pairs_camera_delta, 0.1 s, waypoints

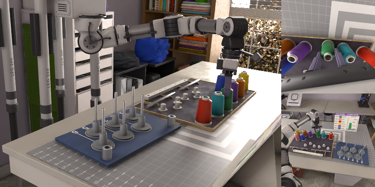R 304 -9 1167, -4 95 31, -27 29 -92, 40. Base. Camera 436, 4 -95 -32

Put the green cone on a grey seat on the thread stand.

position x=+1 y=-19 z=-6 rotation rx=+0.0 ry=+0.4 rz=+0.0 grip=-39 | base forward=+0 left=+0 turn_left=+0.0
